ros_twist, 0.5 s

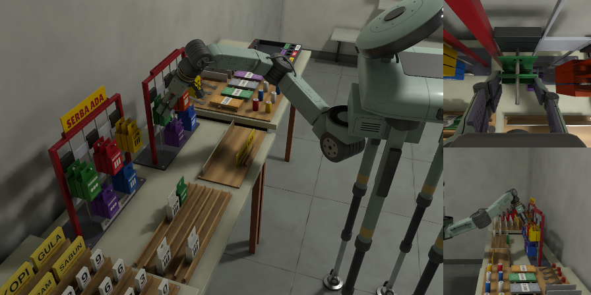R 830 13 1013, 50 -6 -86, -12 -99 0, 55. Base. Camera 368 1159 1729, 18 -79 -59, -97 -23 0

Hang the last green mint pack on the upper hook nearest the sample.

twist: {linear: {x: -0.043, y: 0.007, z: 0.013}, angular: {x: 0.00, y: 0.00, z: 0.00}}
gripper: {position: 0.060}
cmd_vel: {linear: {x: 0.000, y: 0.000}, angular: {z: 0.000}}
